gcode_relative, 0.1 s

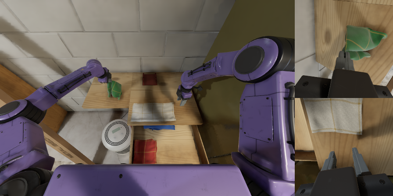R 513 -240 942, -9 -1 -100, 98 18 -9, 42. L 669 289 1002, 46 0 -89, -89 0 -46, 2. Base. Head 0 54. Camera 123 0 1531, 58 0 -81, 0 -100 0

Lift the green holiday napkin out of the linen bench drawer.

T2 G91 G1 X8.7 Y-0.2 Z-9.9 A0.0 B-0.5 C0.0 S1.8
